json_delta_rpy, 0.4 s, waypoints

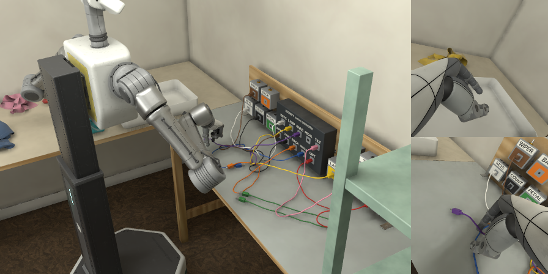R 445 -107 860, -5 13 -99, 94 34 -1, 12, tips 15 30 134, 16 71 135, 7 47 80, -11 44 71. L 381 422 981, 83 -22 -51, -26 -97 0, 13, tips 15 -30 134, 16 -71 135, 7 -47 80, -11 -43 71. Base. Camera -466 -1555 1916, 45 73 -52, 84 -54 -4

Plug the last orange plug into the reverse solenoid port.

{"right": {"position": {"x": 21.1, "y": -73.7, "z": 38.5}, "rotation": {"roll": 2.3, "pitch": 1.0, "yaw": 28.6}, "thumb": {"thumb_x": -0.4, "thumb_y": -0.2, "thumb_z": -0.1}, "index": {"index_x": -0.5, "index_y": 0.4, "index_z": -0.2}, "middle": {"middle_x": -0.3, "middle_y": -0.6, "middle_z": 0.0}, "ring": {"ring_x": 0.0, "ring_y": -0.3, "ring_z": -0.5}}, "left": {"position": {"x": 0.0, "y": -0.9, "z": 0.3}, "grip": 0.13, "thumb": {"thumb_x": 0.3, "thumb_y": 0.1, "thumb_z": 0.0}, "index": {"index_x": 0.3, "index_y": 0.6, "index_z": -0.2}, "middle": {"middle_x": -0.9, "middle_y": -0.3, "middle_z": 0.0}, "ring": {"ring_x": 0.0, "ring_y": 0.3, "ring_z": -0.7}}, "base": {"forward": 0.2, "left": 0.0, "turn_left": 0.0}}
